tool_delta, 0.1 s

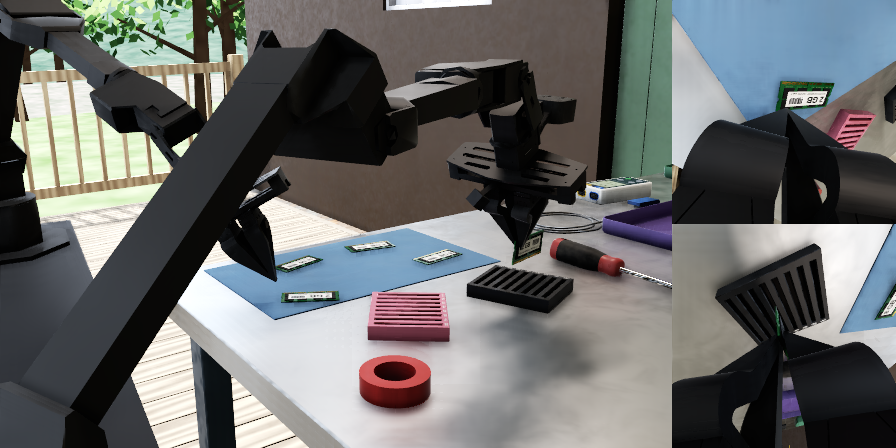R 210 239 796, 22 91 35, -73 -8 67, 3. L -84 277 798, 49 87 -3, 87 -49 -4, 0. Camera 313, -1 26 96, 100 2 0

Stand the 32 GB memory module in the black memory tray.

R506497510501500496497 L500500500500500500500
